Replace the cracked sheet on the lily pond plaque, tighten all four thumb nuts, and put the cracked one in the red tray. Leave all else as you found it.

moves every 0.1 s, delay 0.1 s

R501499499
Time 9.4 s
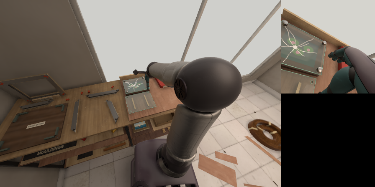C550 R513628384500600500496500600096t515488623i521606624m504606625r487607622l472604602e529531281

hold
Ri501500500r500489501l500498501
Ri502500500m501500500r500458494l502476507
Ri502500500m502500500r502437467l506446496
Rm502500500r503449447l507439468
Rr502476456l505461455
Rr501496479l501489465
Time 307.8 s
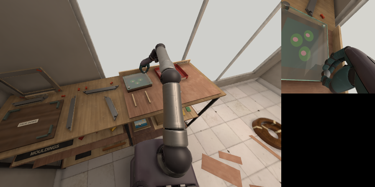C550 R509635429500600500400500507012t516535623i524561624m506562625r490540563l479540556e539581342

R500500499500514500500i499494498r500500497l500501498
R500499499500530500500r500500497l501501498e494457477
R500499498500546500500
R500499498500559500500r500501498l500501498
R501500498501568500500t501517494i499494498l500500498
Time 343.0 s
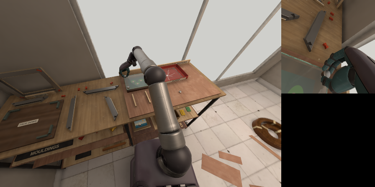C550 R466635414500600499400500498011t515534623i524559624m505560624r490541558l478541552e517570334

R501499498500573500500e467453443
R501500498501573499500
R501500498501573499500t504524490r499501499
R502500498501571499500
R502499499502570500500
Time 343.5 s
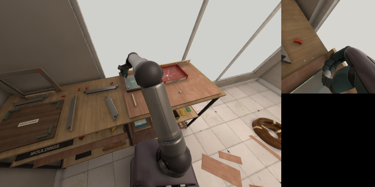C550 R466636414501600498437502578010t514535623i524558624m505561624r490542557l478542551e505554314

R501499499502570500500e414543460
R501498499502571499500
R500497500502573499500t504521491i497489496m500487494r500501499
R500497500502574498500
R500497499502571498500
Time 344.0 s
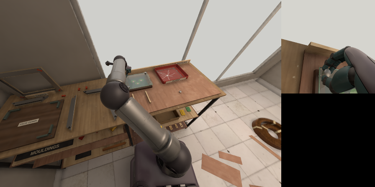C550 R466636414499600497524503597010t515536623i524560624m505561624r490542556l478542551e476567301

R501497499502567498500
R501497499501559498500
R502498498501548498500
R502498498500534498500t501511496i499494498m500493497
R502497497500520499500t501500500i500499500m500499500
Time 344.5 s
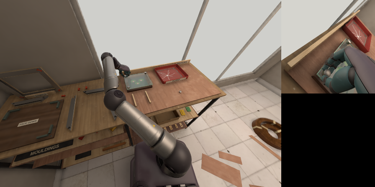C550 R466636414499600500588501547010t515536623i524560625m505561625r490543556l478542551e473589315

R502496498500506499500t500498500i500502500m500502500
R502496497500492500500t500497500i500504500m500504500
R502495498500477500500t500492500i500509500m500509500r500499502l500499501
R502495498500461500500t500490501i500510500m501508500r501497503l500500503e473469450
R502497498500448500500i500506500m501505500r500498506l500499504e478460445
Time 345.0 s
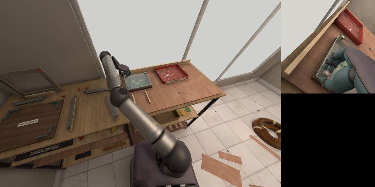C550 R466635414500600500592500540020t515531623i524565625m505566625r490542556l478542551e475590318

R502498498500437500500t500496501r500499504
R503499497501431500500l501498505
R503500497501428500500r500500502l501498503
R503501497501428500500r500500502l501499503
R502500498502429500500r500500502
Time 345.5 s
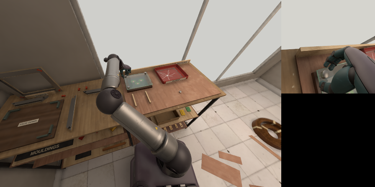C550 R466634414499600498537502593033t515523624i524571625m506571625r490540562l478539558e473571301

R501499498502430501500r500500502e579452529
R500496499502430501500r500500502l500500501
R500494500502429502500r500500502
R501493501502428503500
R501493501502426503500
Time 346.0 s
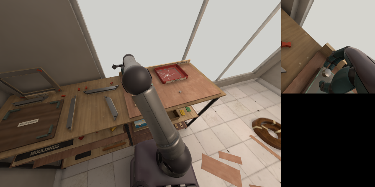C550 R466636413502600497449504586033t515523624i524571625m506571625r490540565l479539559e500554311

R502494502501427504500e541539557
R502496502501428504500e526556558
R504499501500436503500t500511500i500489500m500489500
R504502500500448503500
R505502499500464502500t500504500i500495500m500496500
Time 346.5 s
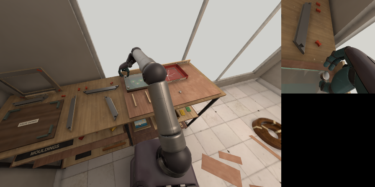C550 R466635414501600500400501509029t515525624i524569625m506569625r490540566l478539560e515567331

Rt500505498i499501499m500501499r500500499l500500499
Rt501514494i499498498m500498497r500500497l501500497
Rt502527490i498488496m499487495
Rt502526490i498488497r500500497l501501497
R500499498500499500500r500500497l501500498
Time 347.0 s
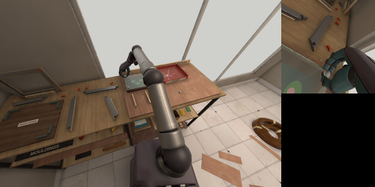C550 R467635414500600500402500478012t516535623i523561624m506562623r490540563l479539557e516579339

Rl500500498
Rr500500497l500500498
R500499499500504500500l500500498
R500499499500512500500r500501497l500501498
R500499499500527500500
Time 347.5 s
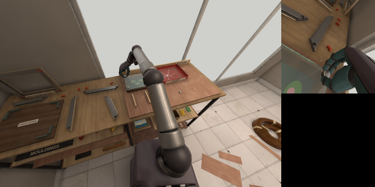C550 R467635414500600500403500478011t516534623i523560624m505560624r490540559l479540554e516579339

R500500499500544500500
R500500498500559500500r500501499l500501498
R500500498500568500500e481442446
R500500498501572500500
R501500498501573500500r499501499
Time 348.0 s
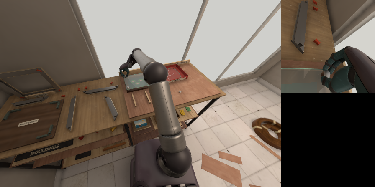C550 R466635414500600499405501531011t516534623i523560624m505560624r490541557l478541551e515561327

R501501498501573500500
R501501498501572500500e425505448
R501501499501571500500
R501500499501570499500
R501498499502571499500
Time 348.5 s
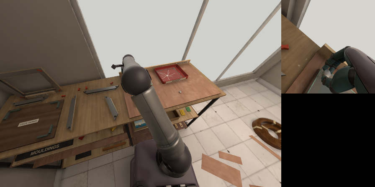C550 R466636414500600498469502595010t515535623i523560624m505561624r490542556l478541551e493555307

R501497500502573498500
R501497500502574498500t502522491i499489496m501488495r500501499
R501497499502571498500
R501497499502567498500
R501498499502559498500
